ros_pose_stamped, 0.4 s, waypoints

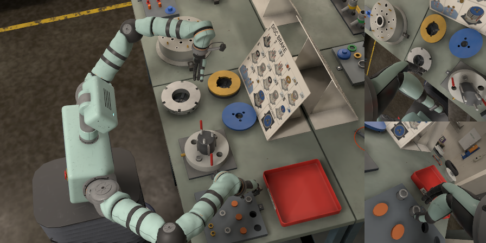R 594 -264 947, 0 0 -100, 99 16 0, 33, tips 13 16 105, 17 62 105, 4 62 105. L 522 168 1148, -26 -68 -69, 4 -72 69, 81, tips 13 11 103, 18 -89 104, 3 -90 105. Base. Camera 281 -1041 2545, 8 59 -80, 97 -22 -7
right_pose: {position: {x: 0.5944, y: -0.2638, z: 0.9469}, orientation: {x: -0.647, y: -0.762, z: 0.002, w: 0.000}}
right_gripper: {position: 0.0333}
right_thumb: {thumb_x: 0.0131, thumb_y: 0.0162, thumb_z: 0.1045}
right_index: {index_x: 0.0173, index_y: 0.0620, index_z: 0.1054}
right_middle: {middle_x: 0.0036, middle_y: 0.0622, middle_z: 0.1055}
left_pose: {position: {x: 0.5222, y: 0.1680, z: 1.1485}, orientation: {x: 0.919, y: -0.032, z: -0.127, w: 0.372}}
left_gripper: {position: 0.0806}
left_thumb: {thumb_x: 0.0127, thumb_y: 0.0107, thumb_z: 0.1032}
left_index: {index_x: 0.0178, index_y: -0.0891, index_z: 0.1042}
left_middle: {middle_x: 0.0034, middle_y: -0.0896, middle_z: 0.1052}
base: {forward: 0.0000, left: 0.0000, turn_left: 0.000}

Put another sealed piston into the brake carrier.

right_pose: {position: {x: 0.5956, y: -0.2690, z: 0.9390}, orientation: {x: -0.647, y: -0.763, z: 0.001, w: 0.000}}
right_gripper: {position: 0.0329}
right_thumb: {thumb_x: 0.0132, thumb_y: 0.0160, thumb_z: 0.1045}
right_index: {index_x: 0.0172, index_y: 0.0617, index_z: 0.1054}
right_middle: {middle_x: 0.0036, middle_y: 0.0623, middle_z: 0.1054}
left_pose: {position: {x: 0.5224, y: 0.1688, z: 1.1482}, orientation: {x: 0.919, y: -0.029, z: -0.125, w: 0.374}}
left_thumb: {thumb_x: 0.0129, thumb_y: 0.0116, thumb_z: 0.1027}
left_index: {index_x: 0.0178, index_y: -0.0890, index_z: 0.1043}
left_middle: {middle_x: 0.0034, middle_y: -0.0895, middle_z: 0.1052}
base: {forward: 0.0008, left: 0.0008, turn_left: -0.001}
